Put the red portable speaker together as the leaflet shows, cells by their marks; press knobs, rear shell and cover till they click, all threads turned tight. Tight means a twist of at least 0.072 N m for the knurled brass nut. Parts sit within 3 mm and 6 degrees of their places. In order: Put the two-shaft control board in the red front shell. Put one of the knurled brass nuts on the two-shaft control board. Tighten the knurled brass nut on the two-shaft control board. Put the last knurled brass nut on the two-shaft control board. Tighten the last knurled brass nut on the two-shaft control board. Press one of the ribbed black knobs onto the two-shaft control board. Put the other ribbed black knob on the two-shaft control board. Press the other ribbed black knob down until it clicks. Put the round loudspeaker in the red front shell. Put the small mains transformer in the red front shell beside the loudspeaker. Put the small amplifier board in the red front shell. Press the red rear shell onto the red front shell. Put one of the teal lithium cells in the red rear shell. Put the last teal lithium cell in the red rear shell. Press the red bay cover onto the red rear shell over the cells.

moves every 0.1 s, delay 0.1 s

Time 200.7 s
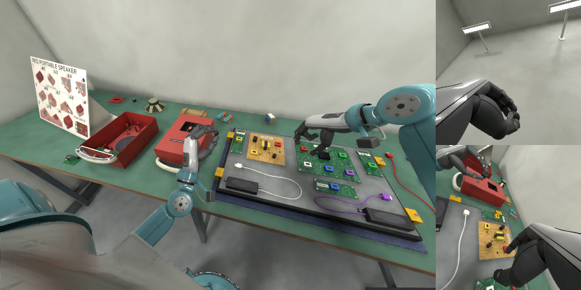C547 R567583333500600500445500584023t515521625i515574625m507543574e599567253 L496578341563501578544582464013t515469624i524442625m506440625e423610247 E529546

L521503492491498484500e522505504
L520503493490499485500t502485496m500509496e522504503
L520503494489499486500e522503501
L518503494488501487500e520502500
L517502495487503488500e516501500
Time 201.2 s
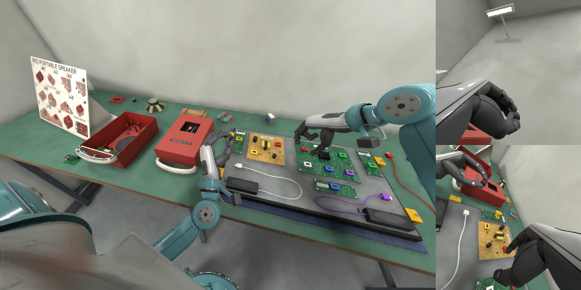C547 R567583333500600500445500584023t515521625i515574625m507543574e599567253 L508580337560498580567556451013t515470624i524443625m507441625e438613248 E529546

L516502495486504488500e511501504
L516501495486505488500e508501509
L515502496487507489500e504502511
L514502497488509490500e500502512
L512502498488511491500e495501515
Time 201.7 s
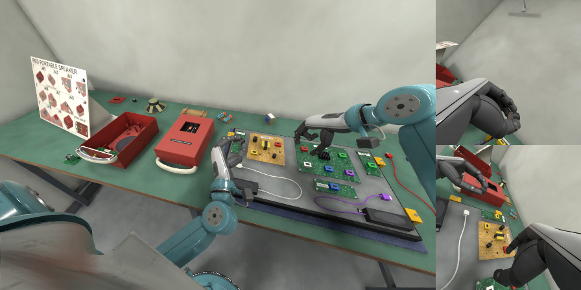C547 R567583333500600500445500584023t515521625i515574625m507543574e599567253 L516581335567503574570529435013t515470624i524443625m507441625e442614251 E529546

L511501498489512491500e490500520
L511501498490513491500e486500526
L511502498490513491500e485499530
L510502498491512491500e488498523
L509502498492511492500
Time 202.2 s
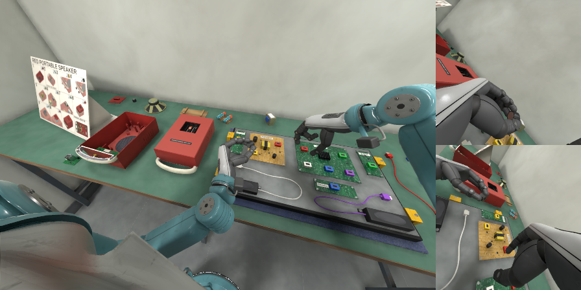C547 R567583333500600500445500584023t515521625i515574625m507543574e599567253 L523582333584502555555502416013t515470624i524443625m507441625e435614265 E529546

L507501499494508494500
L504501500496505497500
hold
hold
hold
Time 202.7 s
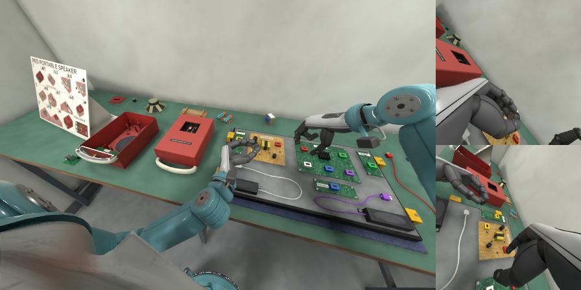C547 R567583333500600500445500584023t515521625i515574625m507543574e599567253 L525583333588500547547493412013t515470624i524443625m507441625e434613267 E529546

B500502503
B499506511
B497513522
B495520533
B493526544
B492531553
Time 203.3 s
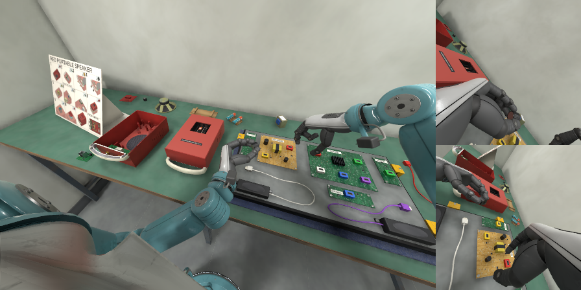C547 R567583333500600500445500584023t515521625i515574625m507543574e599567253 L525583333588500547547494412013t515470624i524443625m507441625e434613267 E529546

B491535561
B490539567
B488542572
L500500500500500499500t502484495i499507498 B488544576
B488544577
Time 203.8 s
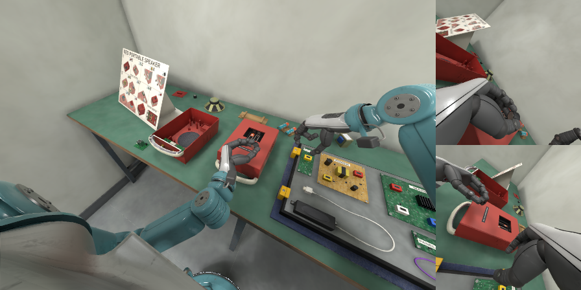C547 R567583333500600500445500584023t515521625i515574625m507543574e599567253 L525583332588500547547494412013t515470624i524443625m507441625e434613267 E529546

L500500500 B488544577
B488543575
B488541571
B489538565
B491533558
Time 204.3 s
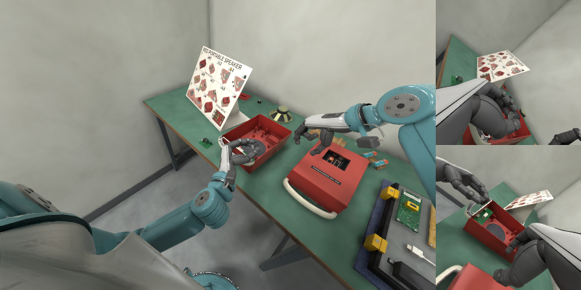C547 R567583333500600500445500584023t515521625i515574625m507543574e596567256 L525583332588500547547493412013t516469624i524443625m507441625e431613266 E529546

B493528550
B494523540
B496517529
B498511518
B499504508
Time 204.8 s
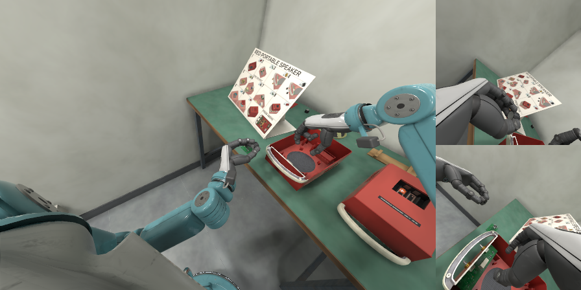C547 R567583333501600500445500584023t515521625i515574625m507543574e599567253 L525583333588499547547493412013t516469624i524443625m507441625e434613267 E529546

hold
hold
hold
hold
hold
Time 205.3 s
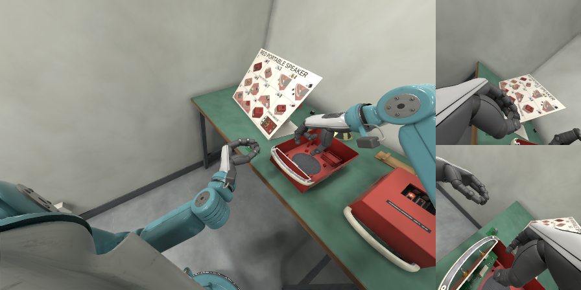C547 R567583333500600500445500584023t515521625i515574625m507543574e599567253 L525583333588500547547493412013t516469624i524443625m507441625e434613267 E529546

hold
R500505500t500499500i500501501 L503505499
R500512500 L506512497
R500522499 L512524495e503501495
R500529499500501500500i500499500 L518533493e503500502
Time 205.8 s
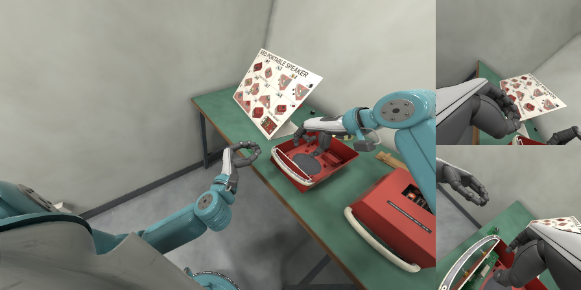C547 R567588333500600500445500584025t515520625i515575626m507543574e599569252 L528588331588500547547493412013t516469624i524443625m507441625e435614265 E529546

R500532500 L522540492e505500509
R500530500 L523542492e509500511
R500527500 L524536495500501500500
R501522500 L524526499
R500516500 L521515503t503484495m499509495
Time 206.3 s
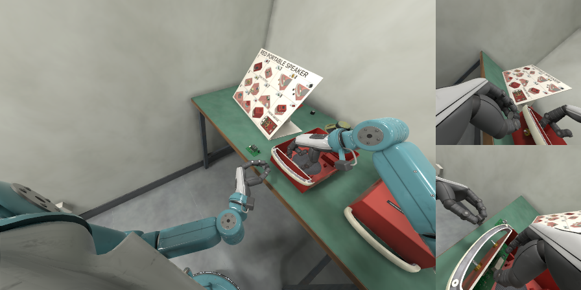C547 R567602333500600500446500584024t515520625i515574626m507543574e598576249 L539606329588499547547493412013t516469624i524443625m507441625e439614268 E529546

R500512499 L517506506
R500508500 L513501506
R500505500 L510500505
L506500503
L503500502
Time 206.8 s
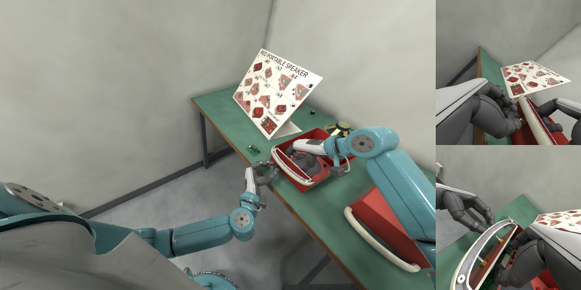C547 R567607333500600500446500584024t515520625i515574626m507543574e597578247 L547608331588499547546493412013t518470624i524443625m506442624e447614270 E529546

Lt500484495m499507497
Rt500499500i500501500 L501500501
hold
Ri500501499
hold
hold
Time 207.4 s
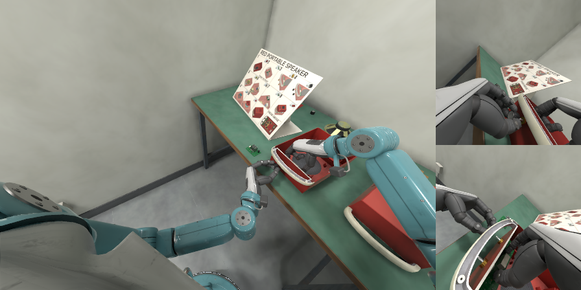C547 R567607333500600500446500584024t515520624i515574625m507543574e597578247 L547608332589499547546493412012t517470624i524443625m506442624e448614271 E529546

R500502500
Ri500500501 L501500500
Lt499484495
hold
hold
hold
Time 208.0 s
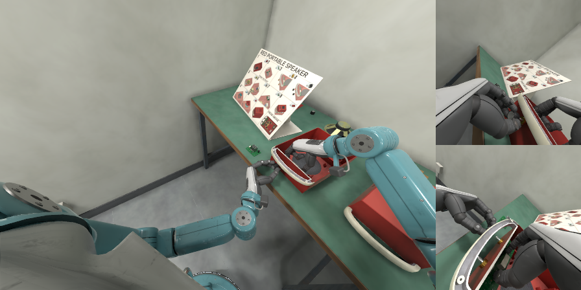C547 R567607333500600500446500584025t515519624i515574626m507543574e597578248 L547608332589499547546493412012t516469624i524443625m506441624e448614271 E529546

Rt500506500i500493500 Lt500489497i499505498m500504498
Rt500511500i500488500
Rt500512500i501486500
Rt500511500i501492500
Rt500501499i500496499
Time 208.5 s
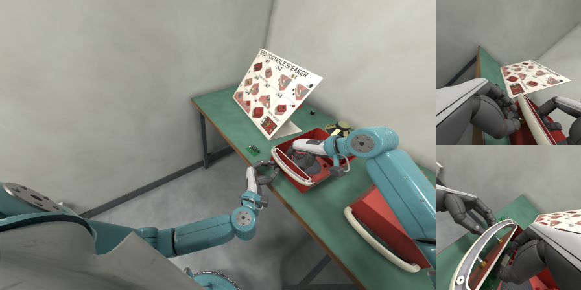C547 R567606333500600501446499584013t515527625i515565626m507543574e597578247 L547608332589499547546493412013t515469624i524443625m506440624e448614271 E529546

Rt501518494i503480493m500500499
Rt504533485i507465483m500500497
Rt506544477i510457474
Rt506545476i510457473m500500497
Rt506545475i510456472m500500497
Rm500500497
Rt505543477i510457474m500500497
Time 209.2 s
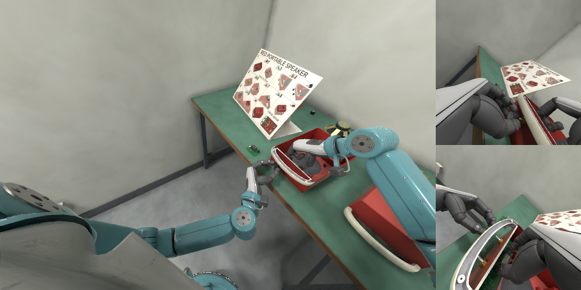C547 R567607333500600501446499584009t516530624i515563625m507544569e597578247 L547608332589499547546493412013t515469624i524443625m506440624e448614271 E529546

Rt504541479i509458476m500500497
R500504500t504538482i508461479m500500497
R500506500t504536483i508462480m500500497
R500509500t503535484i507464482m500500497
R500512499t503534485i507465483m500501498 L500501500
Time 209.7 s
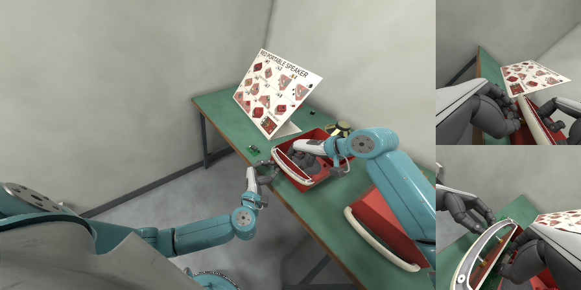C547 R567607334500600501446499584010t516529624i515563625m507544564e597578247 L548608332589499547546493412013t515469624i524443625m506440624e449614271 E529546

R500515499499500499500i507466483
R500518499m500501499
R500519499t503536484i507465482
R501520499t504538483i508463481
R501521499t504540481i508462479
Ri508461479
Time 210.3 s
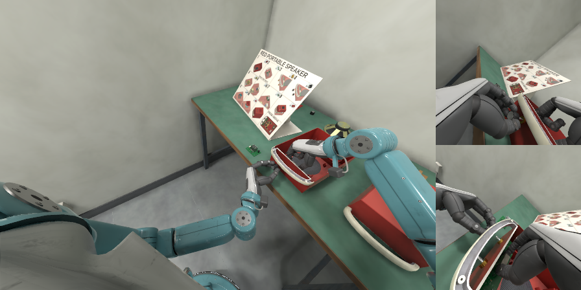C547 R567607334500600502446499584011t516528624i515562625m507545563e597579248 L548608332589499547546493412013t515469624i524443625m506440624e449614271 E529546

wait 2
L502500503
L503500504
L504500504
L504501504499500501500
L503501505
L503501504
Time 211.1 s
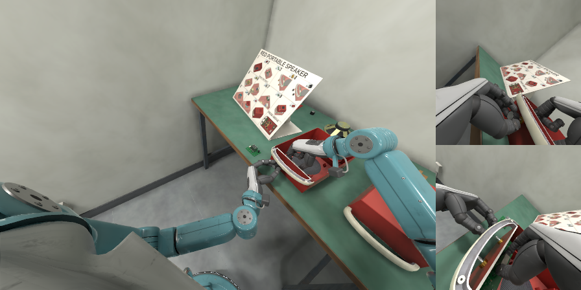C547 R567607334500600502446499584011t516528624i515562625m507545563e597579248 L549608333588500547546493412013t515469624i524443625m506440624e450614272 E529546

L502501503
hold
Lt501489497i498506498m501505499
hold
hold
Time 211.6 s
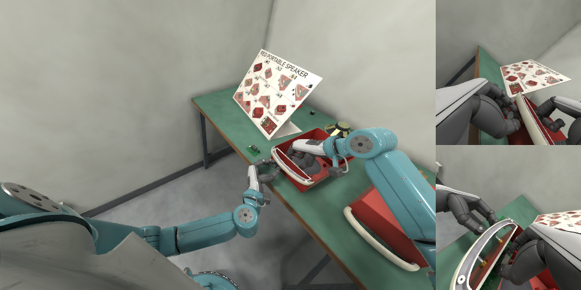C547 R567607334500600502446499584011t516528624i515562625m507545563e597579248 L549608333588500547546493412013t515469624i524443625m506440625e450614272 E529546

hold
L501502503
hold
L502502503t502488497
Li499507498
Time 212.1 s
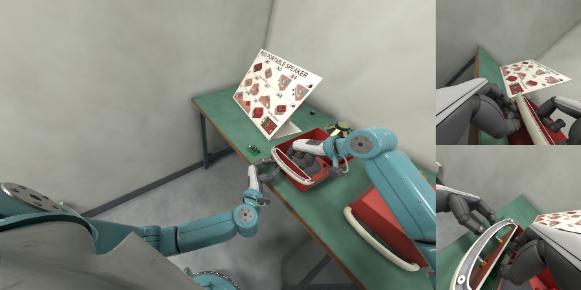C547 R567607334500600502446499584011t516528624i515562625m507545563e597579248 L549608334588500547546493412013t515469624i524442625m507440625e451614272 E529546

Lt502487496m499506497
Lm499507497
Lt501486496
L502501502i498508497
L504501502
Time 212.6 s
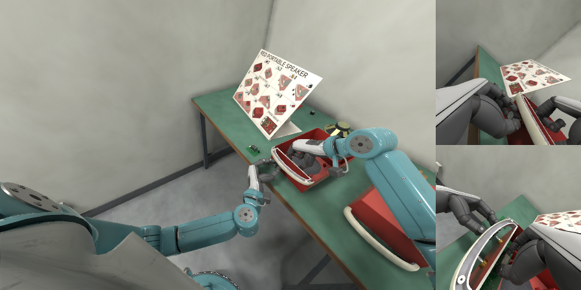C547 R567607334500600502446499584011t516528624i515562625m507545563e597579248 L549608334588500547546493412013t516469624i524442626m506440625e451613272 E529546

L505501503
L506501504
L506502504
L506502504
L505502504t502485495
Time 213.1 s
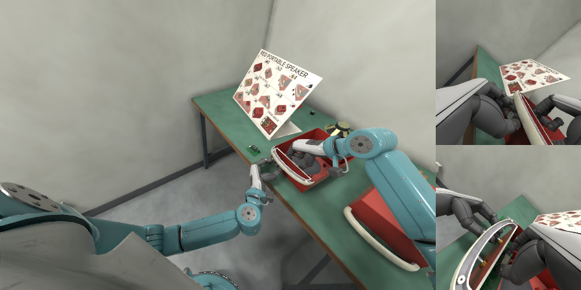C547 R567607334500600502446499584011t516528624i515562625m507545563e597579248 L552608335588500547547493412013t515469624i524443625m506440625e453613273 E529546

L504501503
L503501503t502484495i498508497m500507497
hold
hold
L504502503t502480493i498510496m500509496
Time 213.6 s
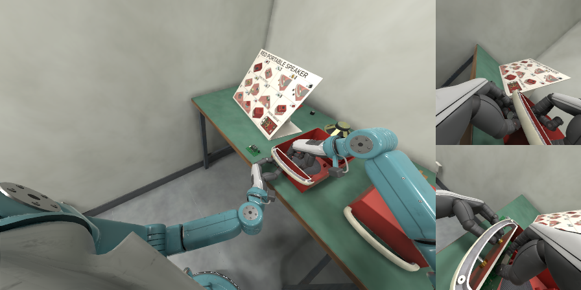C547 R567607334501600502446499584011t516528624i515562625m507545563e597579248 L552608335588500547547493412012t515469624i524443625m506441625e454613273 E529546

L506502504t504467486i497516493m499515493
L507501505t505461480i496520491m499518491
L509501506t505460480
R500522499 L511501507500501500500
L512501507
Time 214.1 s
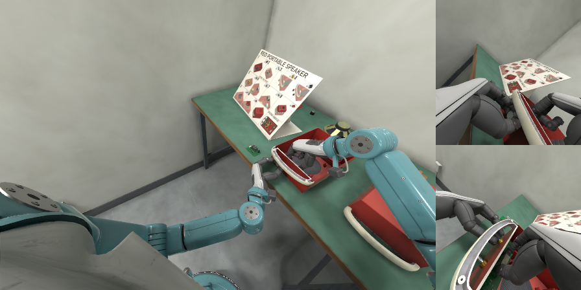C547 R567607334501600502446499584011t516528624i515562625m507545563e597579248 L553608336588500547547493412011t515469624i524444625m511441624e455613273 E529546

L513502507
L515502508
L515502508
L514503508
R500523499
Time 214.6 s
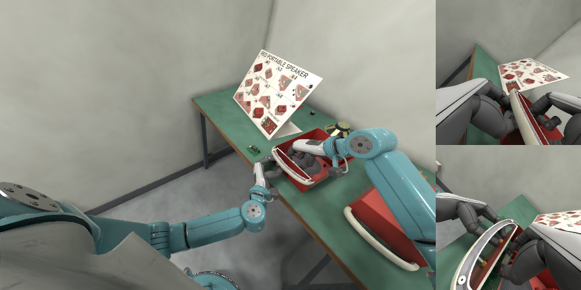C547 R568607335501600502446499584011t516528624i515562625m507545563e598579248 L555608337589500546546493412011t515469624i523445624m510440624e457613274 E529546

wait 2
R500520498
R500516498
R500512499
R499509498
R498508498
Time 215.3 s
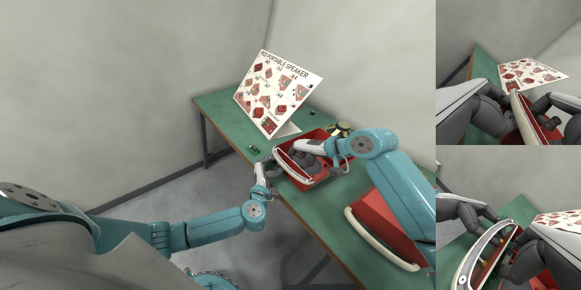C547 R568607334501600502447499585010t515529624i515563625m507545563e598578248 L555607337589499546546493411011t515469624i523445625m510440624e457612274 E529546

Rt505538482i508462479
R496508497
Rt505538483i508463480
hold
Rt502520494i503479493 L507503503t502479492i498509496m497510496
Rt500499500i500499500 L503503502t500501500i500501500m500501500
Ri500501500 L500502500i500499500m500499500
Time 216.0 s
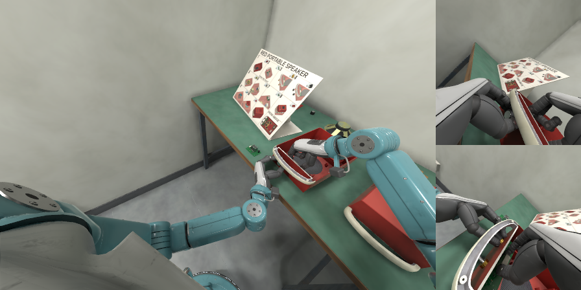C547 R568607334501600502447499585011t515528624i515563625m507545563e597578247 L555607337589500546546493411012t515469624i523445625m510440625e457612274 E529546

Rt500499500i500502500 L497502498500500500500t500501500i500498500m501499500
Rt501499500i500502500 L496501497t500501500i500498500m500498500
Rt501497500i500502500 Lt500502500i500498500m500498500e496500502
R498507498t502492500i500508500m500499504 Lt500507500i500489500m499492500
R499504498t502491500i500510500m500499506 Lt500509500i500483499m498488499
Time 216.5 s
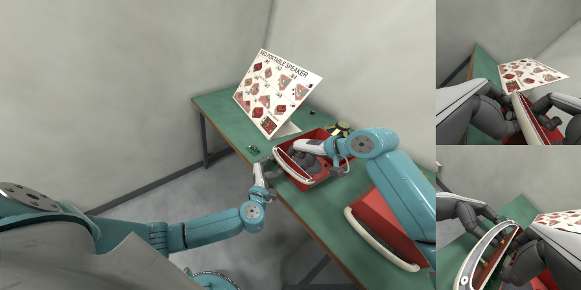C547 R567607334501600502446499584015t513525624i515566625m507545563e597578247 L554608336589500546546493411021t515473624i524439625m510435625e455613274 E529546

R500497499t503491501i501511500 L499501500t501507500i500486500m498491500
R500487501t502493501i501510500m499500506 L498501500i500493500m497496500
R501474502t501499500i501507500m499500506 L495501498i500499501
R503463502t499502500i500501500 L491500495
R507458500t499503500i499496500 L486500493
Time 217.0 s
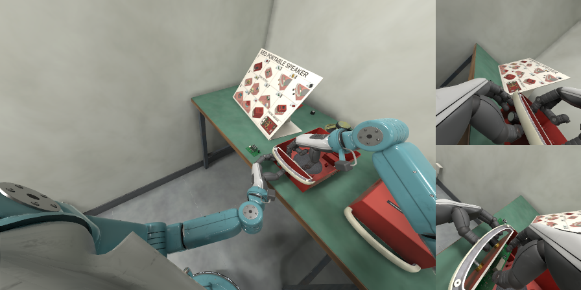C547 R567599334501600501446500584029t516517624i516579625m506544572e598576249 L552608335589500546546493411039t515480624i524426625m507427625e454613273 E529546

R510460496500502500500i499495500m500500501 L480500490
R516468487500505500500 L478495489
R523480476500509500500t500501500 L480486489
R529491466499512500500 L485475492
R532497461499513500500 L492465496
